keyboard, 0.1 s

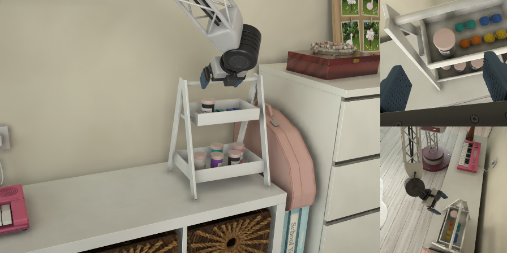R 96 267 1234, -24 64 73, 95 -1 31, 94. Camera 656, 1 32 95, 100 -3 0

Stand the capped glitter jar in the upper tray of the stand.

> r1
